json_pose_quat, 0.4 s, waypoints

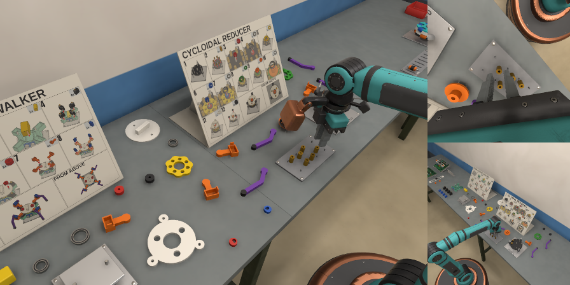R 477 107 60, 0 0 -100, -97 25 0, 22. Base. Camera -38 772 741, 63 -36 -69, -43 -90 7
{"arm": {"position": [0.477, 0.107, 0.060], "rotation": [0.000, -0.613, 0.790, -0.001], "gripper": 0.022}, "base": [0.000, 0.000, 0.000]}

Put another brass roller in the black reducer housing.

{"arm": {"position": [0.477, 0.108, 0.028], "rotation": [0.001, -0.610, 0.793, 0.001]}}
